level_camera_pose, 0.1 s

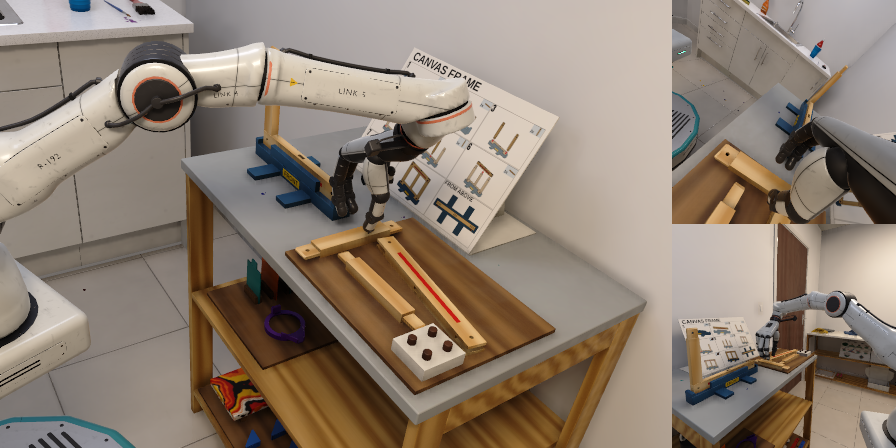R 103 598 1011, 0 100 0, -56 0 83, 44, tips 21 34 177, 34 99 178, 9 99 178, -14 57 94, -30 56 85. Base. Camera 671, 5 52 85, 99 -10 0
R526650503500600500444500583044t500500500i500500500m500500500r500500500l500500500 B500500500

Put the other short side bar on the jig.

R526650503500600500443500583044i500499500m500500501
